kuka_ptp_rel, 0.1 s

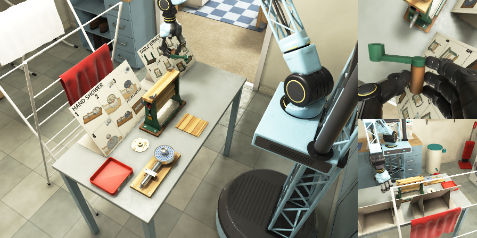R joints 31 43 27 88 -22 60 -22, 765 -162 259, -8 0 -100, 90 43 -7, 19, tips 0 -22 175, 30 21 178, 0 21 178, -30 20 178. Torso joints 584. Camera 64 1009 1160, 34 -60 -73, -87 -49 0

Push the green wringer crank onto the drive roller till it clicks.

PTP_REL {A1 -1.11, A2 1.38, A3 -1.68, A4 -0.03, A5 0.41, A6 -1.40, A7 4.09}
GRIP(4.5)
